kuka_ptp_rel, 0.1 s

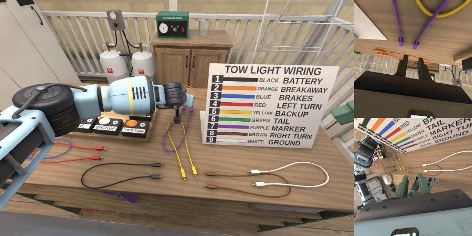R joints 129 81 -86 108 -54 84 -149, 424 -342 1119, 10 58 -81, 3 -82 -58, 26. L joints 107 15 -99 77 -137 53 67, 686 15 914, 69 -17 -70, 25 97 1, 26. Torso joints 434. Base. Head 5 47. Camera 178 7 1344, 68 6 -73, 8 -100 0

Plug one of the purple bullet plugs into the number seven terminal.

L: PTP_REL {A1 -0.81, A2 -0.10, A3 -0.17, A4 -0.23, A5 -1.02, A6 -0.25, A7 0.65}
